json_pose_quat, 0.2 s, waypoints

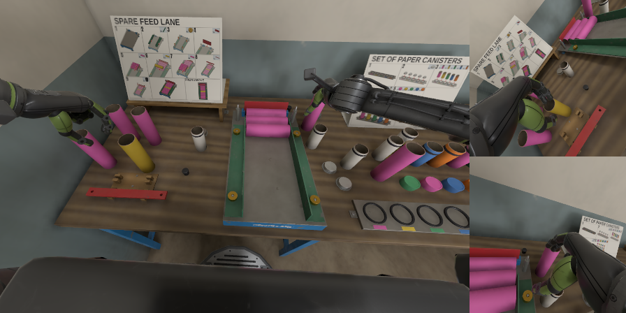R 610 -240 217, 38 17 -91, 84 -46 27, 82, tips 15 -2 124, 24 95 125, 6 95 125, -10 40 65, -21 39 59. L 361 354 289, -1 0 -100, -91 42 0, 30, tips 15 -24 124, 23 -69 125, 6 -69 125, -10 -40 66, -21 -39 60. Base. Head 3 55. Camera 94 5 603, 57 3 -82, 5 -100 0
{"right": {"position": [0.610, -0.240, 0.217], "rotation": [0.028, 0.829, 0.517, 0.212], "gripper": 0.082, "thumb": [0.015, -0.002, 0.124], "index": [0.024, 0.095, 0.125], "middle": [0.006, 0.095, 0.125], "ring": [-0.010, 0.040, 0.065], "little": [-0.021, 0.039, 0.059]}, "left": {"position": [0.361, 0.354, 0.289], "rotation": [0.003, 0.537, -0.843, -0.001], "gripper": 0.030, "thumb": [0.015, -0.024, 0.124], "index": [0.023, -0.069, 0.125], "middle": [0.006, -0.069, 0.125], "ring": [-0.010, -0.040, 0.066], "little": [-0.021, -0.039, 0.060]}, "base": [0.000, 0.000, 0.000], "head": [0.051, 0.958]}

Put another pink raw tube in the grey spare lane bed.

{"right": {"position": [0.611, -0.280, 0.213], "rotation": [-0.019, 0.834, 0.482, 0.267], "thumb": [0.015, -0.003, 0.124]}, "left": {"position": [0.361, 0.353, 0.289], "little": [-0.021, -0.040, 0.059]}}
